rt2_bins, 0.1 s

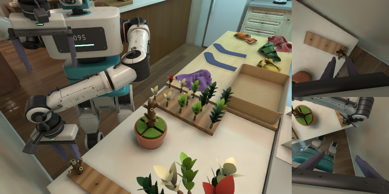R 285 -75 428, -9 -17 -98, 36 -92 12, 128. L 469 -60 138, -1 0 -100, -10 -100 0, 38. Base. Camera 808 201 694, -76 7 -65, 11 99 -2

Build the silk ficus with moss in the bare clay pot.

0 128 128 128 128 128 128 0 128 128 128 128 128 128 179 128 128 128
